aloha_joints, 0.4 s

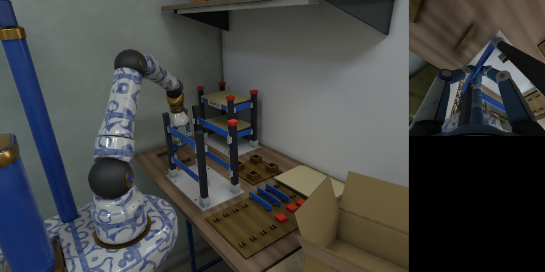R joints -49 37 -8 86 5 57 119, 443 362 122, 2 0 -100, 19 -98 0, 1, tips 0 -12 146, 6 4 146, -6 4 145. Torso joints 575. Base. Camera -59 -692 649, 47 79 -40, 84 -53 -7
[-0.854, 0.646, -0.137, 1.493, 0.088, 0.996, 2.073, 0.01, 0.000, -0.012, 0.146, 0.006, 0.004, 0.146, -0.006, 0.004, 0.145, 0.575, 0.000, 0.000, 0.000]

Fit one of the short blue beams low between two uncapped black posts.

[-0.828, 0.583, -0.152, 1.598, 0.092, 0.954, 2.059, 0.00, 0.000, 0.001, 0.140, -0.009, -0.006, 0.135, 0.008, -0.004, 0.136, 0.575, 0.000, 0.000, 0.000]
